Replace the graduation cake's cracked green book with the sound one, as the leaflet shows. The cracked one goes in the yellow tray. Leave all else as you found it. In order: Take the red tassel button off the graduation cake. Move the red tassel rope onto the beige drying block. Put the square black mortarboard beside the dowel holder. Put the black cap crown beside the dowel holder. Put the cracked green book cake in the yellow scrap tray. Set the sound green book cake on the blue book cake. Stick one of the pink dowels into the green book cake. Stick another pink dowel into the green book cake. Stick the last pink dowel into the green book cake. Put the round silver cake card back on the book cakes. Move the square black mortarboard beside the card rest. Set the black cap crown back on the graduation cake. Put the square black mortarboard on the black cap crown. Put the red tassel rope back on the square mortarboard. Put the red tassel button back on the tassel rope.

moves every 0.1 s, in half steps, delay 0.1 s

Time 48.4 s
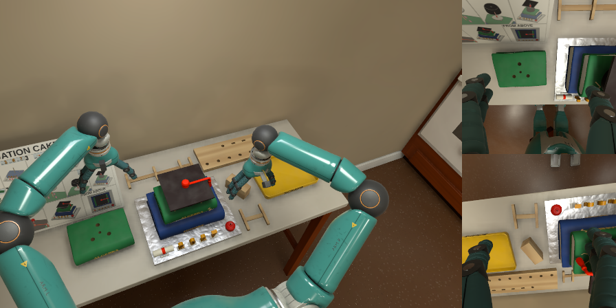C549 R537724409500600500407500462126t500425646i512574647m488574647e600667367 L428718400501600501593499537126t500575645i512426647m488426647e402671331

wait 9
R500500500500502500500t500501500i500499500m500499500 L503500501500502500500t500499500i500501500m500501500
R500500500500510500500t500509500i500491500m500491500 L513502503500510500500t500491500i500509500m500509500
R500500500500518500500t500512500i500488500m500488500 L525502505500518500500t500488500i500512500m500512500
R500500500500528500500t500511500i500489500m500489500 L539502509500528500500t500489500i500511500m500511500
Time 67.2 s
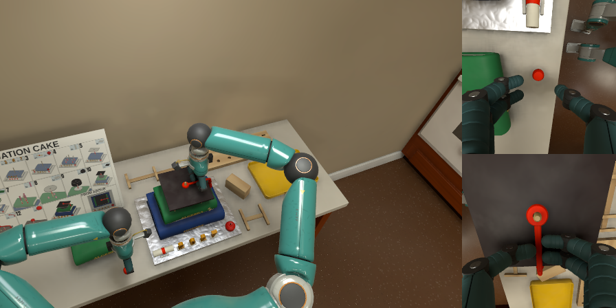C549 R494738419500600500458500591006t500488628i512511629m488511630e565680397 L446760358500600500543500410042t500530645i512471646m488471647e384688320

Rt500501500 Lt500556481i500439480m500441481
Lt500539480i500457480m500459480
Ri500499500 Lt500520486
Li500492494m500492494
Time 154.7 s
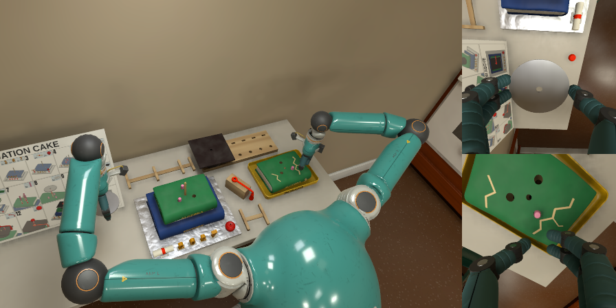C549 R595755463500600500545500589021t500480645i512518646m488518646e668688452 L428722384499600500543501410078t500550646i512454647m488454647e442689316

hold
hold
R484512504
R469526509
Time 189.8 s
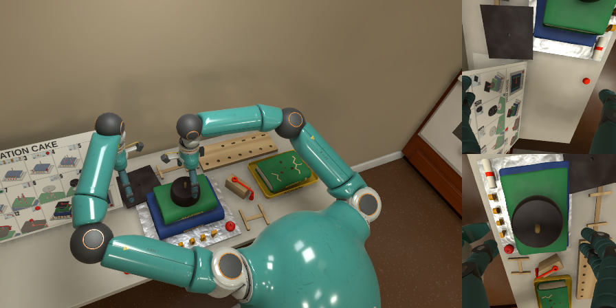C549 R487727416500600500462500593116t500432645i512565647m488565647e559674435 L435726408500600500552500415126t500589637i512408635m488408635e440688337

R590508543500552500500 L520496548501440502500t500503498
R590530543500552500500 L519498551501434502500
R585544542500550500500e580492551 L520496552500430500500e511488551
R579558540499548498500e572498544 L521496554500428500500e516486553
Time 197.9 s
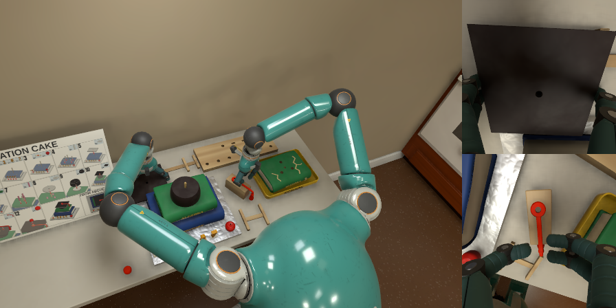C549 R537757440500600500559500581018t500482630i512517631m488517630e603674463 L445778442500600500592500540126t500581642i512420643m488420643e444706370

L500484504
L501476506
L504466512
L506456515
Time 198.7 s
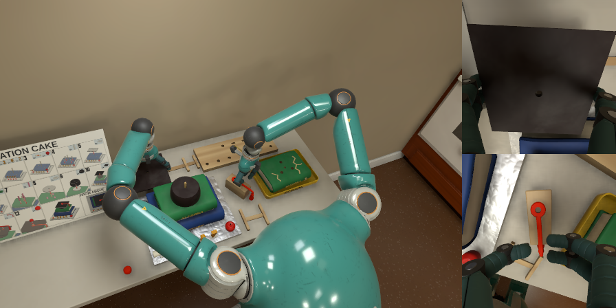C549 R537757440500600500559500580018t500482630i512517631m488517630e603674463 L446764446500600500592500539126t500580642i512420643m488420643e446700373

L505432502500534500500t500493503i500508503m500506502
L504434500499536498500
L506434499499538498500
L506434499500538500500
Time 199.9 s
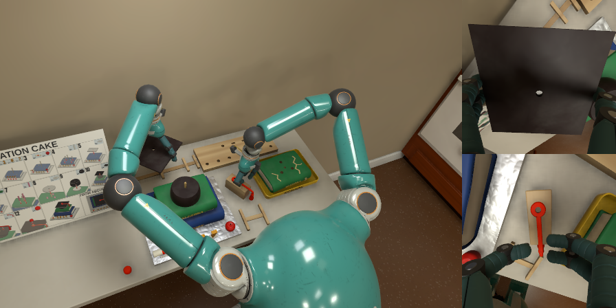C549 R537757440500600500559500581018t500482630i512517631m488517630e603674463 L455728442500600500591500459126t500580642i512421643m488421643e449686370

L558500452500536500500
L558500452499538498500
L558500452499538498500e493492474
L558500452497536499500
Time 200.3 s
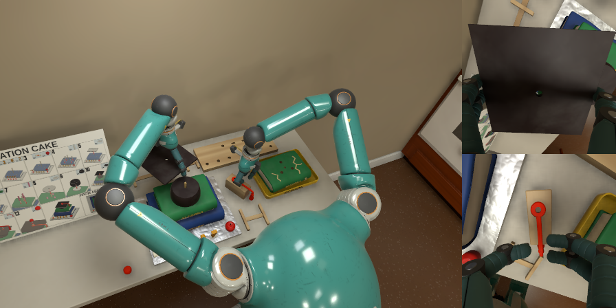C549 R537757440500600500559500581018t500482630i512517631m488517630e603674463 L468727431500600500576500435126t500580642i512421643m488421643e446685363

L555498454498534501500
L551500460499532498500
L542500467499528498500
L533500472499522498500
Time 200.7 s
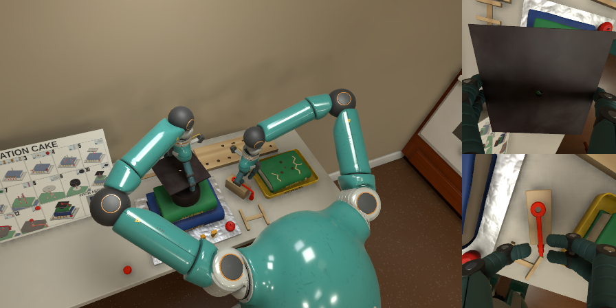C549 R537757440500600500559500581018t500482630i512517631m488517630e604674463 L481728421500600500556500417126t500580642i512421643m488421643e445684358

L527500477500516500500
L519500485500512500500
L510498493499506498500
hold
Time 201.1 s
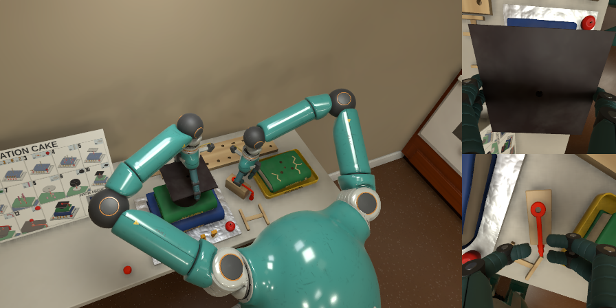C549 R537757440500600500559500580018t500482630i512517631m488517630e604674463 L487728416499600500544500410126t500580642i512421643m488421643e445684357

L500500500
hold
L500500500
L495506498
L489512497
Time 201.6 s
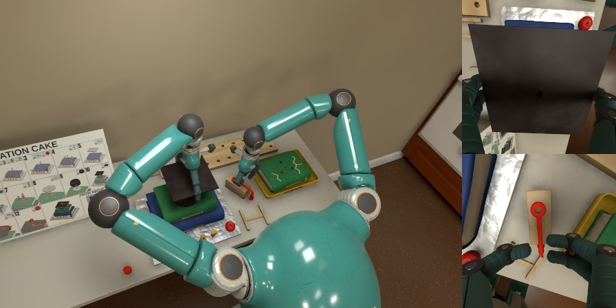C549 R537757440500600500559500581018t500482630i512517631m488517630e603674463 L487728416500600500543500410126t500580642i512421643m488421643e445684357

L488516495
L490516494e496500488
L494516497
L498512501
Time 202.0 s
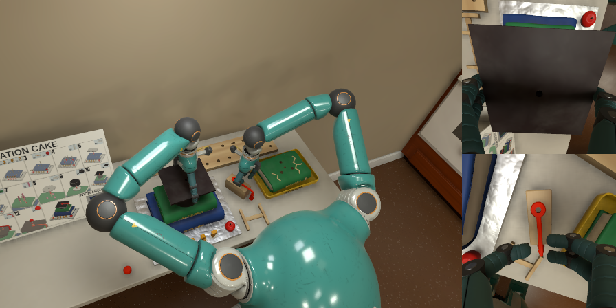C549 R537757440500600500559500581018t500482630i512517631m488517630e603674463 L485731415500600500543499410126t500580642i512421643m488421643e444685355

L500512500
L500510500
hold
L500502500
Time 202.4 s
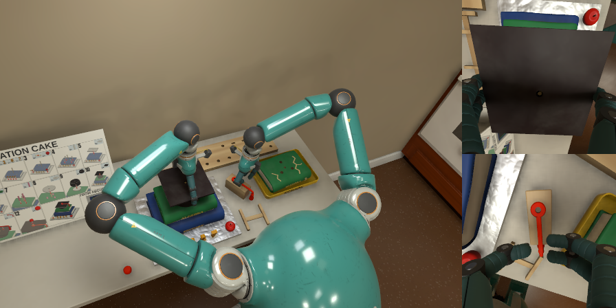C549 R537757440500600500559500581018t500482630i512517631m488517630e603674463 L485733415500600500543500410126t500580642i512421643m488421643e443686355

hold
hold
L500508500
L500518500
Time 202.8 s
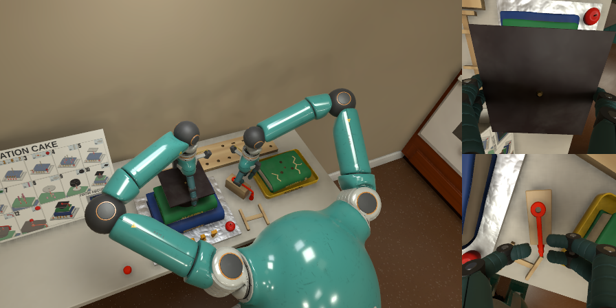C549 R537757440500600500559500581018t500482630i512517631m488517630e603674463 L485734415500600500543500410126t500580642i512421643m488421643e443686355

L500520500
L500516500
hold
hold
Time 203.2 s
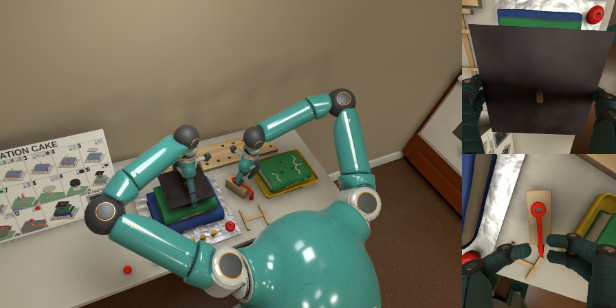C549 R537757440500600500559500581018t500482630i512517631m488517630e603674463 L485738415500600500543500410126t500580642i512421643m488421643e443688355

hold
Lt500497502i500503502m500502501
Lt500501500i500500501m500500501
L500496500t500501499i500499499m500498499
L500492500t500502498i500498498m500497498
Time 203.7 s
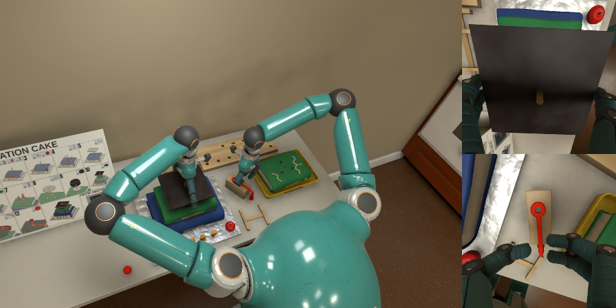C549 R537757440500600500559500581018t500482630i512517631m488517630e603674463 L485738415500600500543500410126t500581642i512421643m488421643e442688355

L500474500t500503498i500496497m500496497
L500456500t500507496i500494496m500494496
L500452500t500506496
L500460500i500496498
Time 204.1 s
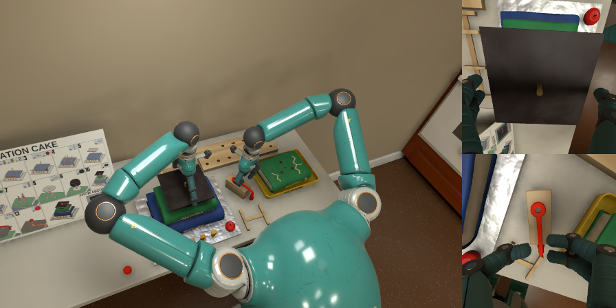C549 R537757440500600500559500581018t500482630i512517631m488517630e603674463 L485734415500600500543500410126t500584640i512418641m488418641e443686355

L500476500t500501499m500498499
Li500498499
hold
Lm500499500
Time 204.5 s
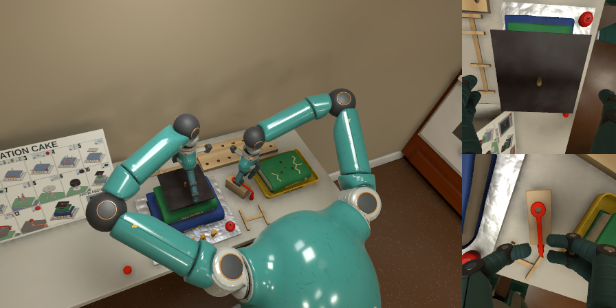C549 R537757440500600500559500581018t500482630i512517631m488517630e603674463 L485727415500600500543500410126t500589637i512412638m488412638e444684355

hold
Lt500498501i500502501m500502501
Lt500494504i500506504m500506504
Lt500489507i500511507m500511507
Lt500488507i500512507m500512507
Lt500491505i500509505
Li500505503
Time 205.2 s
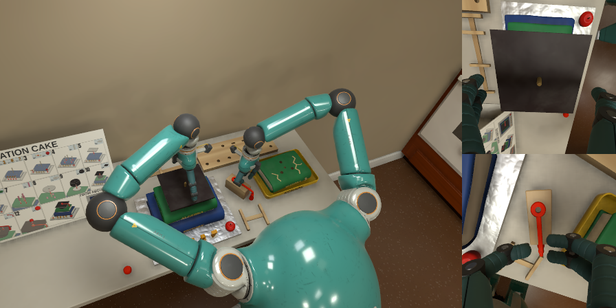C549 R537757440500600500559500581018t500482630i512517631m488517630e603674463 L485727415500600500543500410126t500580643i512421644m488421644e444684355

hold
Lm500501501
R500504500 Lt500496500i500505500m500506500
R501520502500498500500 Lt500488500i500512500m500513500
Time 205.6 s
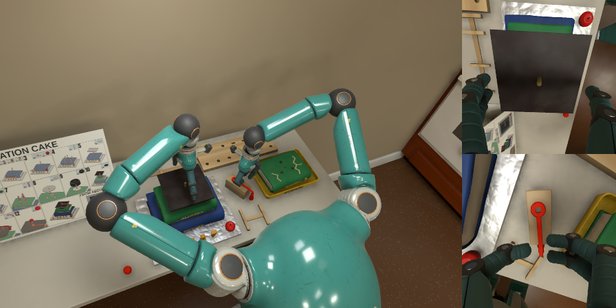C549 R537757440500600500559500581018t500482630i512517631m488517630e603674463 L485727415500600500543500410126t500574645i512426647m488426646e444684355

R503536501 Lt500488500i500512500m500512500
R503540501 Lt500490500i500511500m500512500
R500536500500498500500 Lt500493500i500511500m500512500
R500528500e489508501 Lt500495500i500511500m500512500
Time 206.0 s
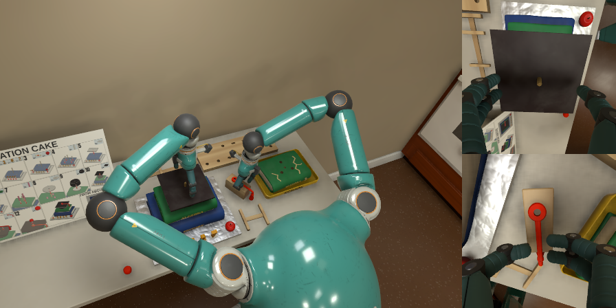C549 R537765441500600500558500581018t500482630i512517631m488517630e602677465 L485727415500600500543500410103t500561646i512440647m488441647e444684355

R500520500 Lt500495500i500511500m500512500e502496499
Lt500494500i500511498m500512496
R502502499 Lt500492500i500512494m500512491
Lt500491500i500512489m500513485
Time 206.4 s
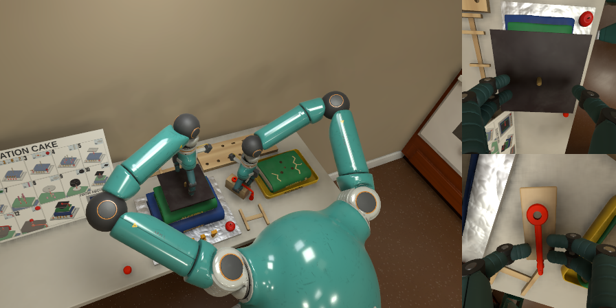C549 R537768441500600500558500582018t500482630i512517631m488517630e600678465 L485727415500600500543500410081t500554646i512454646m488457645e444684355

Lt500491498i500513486m500511488
Lt500491494i500511489m500509492
Lt500491491i500503494m500503497
Rt500505500i500495500m500495500 Lt500490488i500502498m500503499
